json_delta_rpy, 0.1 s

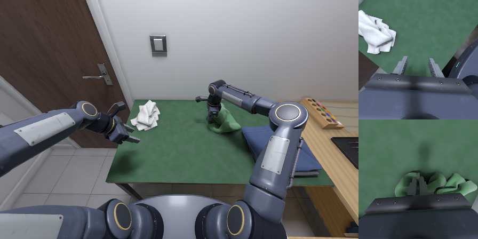R 592 -188 855, 0 0 -100, 100 -2 0, 6. L 377 198 985, 28 -41 -87, -83 -56 0, 56. Base. Head 0 49. Camera 51 0 1462, 66 0 -75, 0 -100 0

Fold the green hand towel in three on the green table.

{"right": {"position": {"x": -1.1, "y": -0.5, "z": 15.9}, "rotation": {"roll": 0.0, "pitch": -0.8, "yaw": 0.0}, "grip": 0.01}}
